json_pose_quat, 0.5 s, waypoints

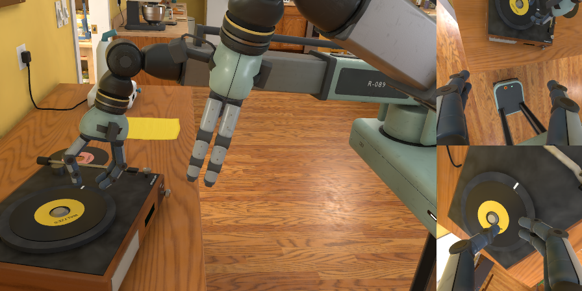R 794 2 146, 30 10 -95, -83 -46 -31, 31, tips 0 -25 146, 12 24 146, -12 24 147. L 577 181 314, 20 -28 -94, -20 -95 24, 126, tips 0 75 145, 12 -74 147, -12 -74 147. Camera 619 679 532, -9 -90 -42, -100 8 5
{"right": {"position": [0.794, 0.002, 0.146], "rotation": [0.120, -0.847, 0.507, -0.104], "gripper": 0.031, "thumb": [0.000, -0.025, 0.146], "index": [0.012, 0.024, 0.146], "middle": [-0.012, 0.024, 0.147]}, "left": {"position": [0.577, 0.181, 0.314], "rotation": [0.131, 0.981, -0.088, 0.111], "gripper": 0.126, "thumb": [0.000, 0.075, 0.145], "index": [0.012, -0.074, 0.147], "middle": [-0.012, -0.074, 0.147]}}

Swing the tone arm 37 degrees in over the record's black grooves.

{"right": {"position": [0.773, -0.038, 0.178], "rotation": [0.056, -0.906, 0.355, -0.221], "gripper": 0.021, "thumb": [0.000, -0.021, 0.145], "index": [0.012, 0.020, 0.146], "middle": [-0.012, 0.020, 0.146]}}
